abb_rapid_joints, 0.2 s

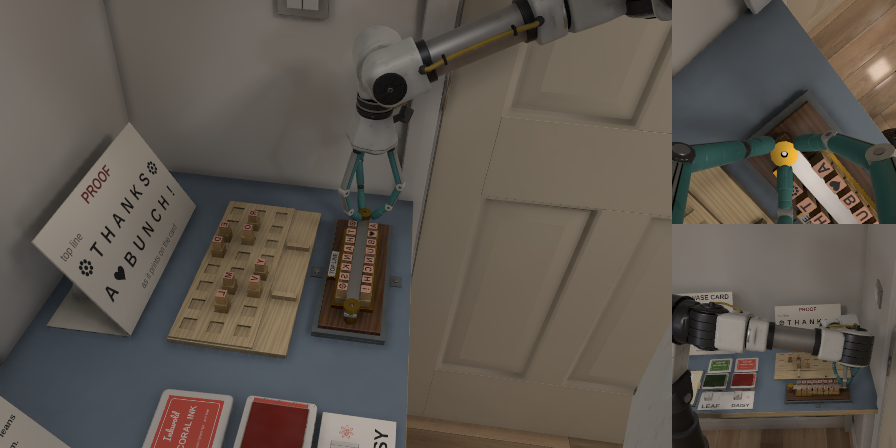R joints 64 73 -94 104 74 -64 -99, 468 -468 57, 0 0 -100, -69 73 0, 20, tips 0 -16 199, 15 8 199, -14 9 199. Torso joints 488. Base. Camera 138 265 691, 36 -68 -64, -86 -50 5
MoveAbsJ [64.2,72.9,-93.8,103.5,74.4,-64.5,-98.8], vmax, fine, tool0;
g_MoveTo 19.9;
Set_thumb [0.0,-16.2,198.8];
Set_index [14.8,7.6,199.4];
Set_middle [-13.7,8.8,199.3];
Set_torso [488.2];
Set_base [0.0,0.0,0.0];

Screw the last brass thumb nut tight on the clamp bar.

MoveAbsJ [62.3,72.9,-91.4,103.6,74.1,-65.5,-65.5], vmax, fine, tool0;
g_MoveTo 4.9;
Set_thumb [0.0,-7.1,195.7];
Set_index [1.9,2.4,195.3];
Set_middle [-2.7,-0.1,195.2];
